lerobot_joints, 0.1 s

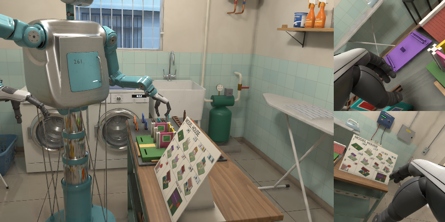R joints 3 112 -51 108 -148 -33 -118, 337 -431 1130, 16 36 -92, 88 38 30, 96, tips 15 -12 123, 21 106 124, 4 106 125. L joints -22 25 6 119 -6 -74 58, 311 417 945, 1 1 -100, -67 -74 -2, 30, tips 15 -24 124, 24 -69 125, 6 -70 125. Torso joints 497. Base. Camera 1279 -980 1450, -53 80 -27, 83 56 4
{"right_j1.pos": 2.5, "right_j2.pos": 111.9, "right_j3.pos": -50.9, "right_j4.pos": 107.8, "right_j5.pos": -147.7, "right_j6.pos": -32.8, "right_j7.pos": -117.6, "right_grip.pos": 100, "right_thumb_x.pos": 15.0, "right_thumb_y.pos": -12.0, "right_thumb_z.pos": 123.1, "right_index_x.pos": 21.2, "right_index_y.pos": 105.6, "right_index_z.pos": 124.2, "right_middle_x.pos": 4.1, "right_middle_y.pos": 106.3, "right_middle_z.pos": 125.3, "left_j1.pos": -21.8, "left_j2.pos": 25.2, "left_j3.pos": 5.9, "left_j4.pos": 119.3, "left_j5.pos": -6.0, "left_j6.pos": -74.2, "left_j7.pos": 57.9, "left_grip.pos": 31, "left_thumb_x.pos": 15.0, "left_thumb_y.pos": -24.3, "left_thumb_z.pos": 124.2, "left_index_x.pos": 24.1, "left_index_y.pos": -69.3, "left_index_z.pos": 125.3, "left_middle_x.pos": 6.3, "left_middle_y.pos": -69.6, "left_middle_z.pos": 125.2, "t1.pos": 496.6, "forward.pos": 0.0, "left.pos": 0.0, "turn_left.pos": 0.0}

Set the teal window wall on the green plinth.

{"right_j1.pos": 2.4, "right_j2.pos": 112.0, "right_j3.pos": -50.8, "right_j4.pos": 107.8, "right_j5.pos": -147.8, "right_j6.pos": -32.8, "right_j7.pos": -117.5, "right_grip.pos": 100, "right_thumb_x.pos": 15.0, "right_thumb_y.pos": -12.0, "right_thumb_z.pos": 123.1, "right_index_x.pos": 21.2, "right_index_y.pos": 105.6, "right_index_z.pos": 124.3, "right_middle_x.pos": 4.0, "right_middle_y.pos": 106.3, "right_middle_z.pos": 125.3, "left_j1.pos": -30.1, "left_j2.pos": 27.3, "left_j3.pos": 11.2, "left_j4.pos": 119.5, "left_j5.pos": -1.9, "left_j6.pos": -67.4, "left_j7.pos": 57.6, "left_grip.pos": 32, "left_thumb_x.pos": 15.1, "left_thumb_y.pos": -24.1, "left_thumb_z.pos": 124.2, "left_index_x.pos": 24.1, "left_index_y.pos": -69.4, "left_index_z.pos": 125.3, "left_middle_x.pos": 6.3, "left_middle_y.pos": -69.5, "left_middle_z.pos": 125.0, "t1.pos": 495.9, "forward.pos": -0.1, "left.pos": -0.2, "turn_left.pos": 0.0}
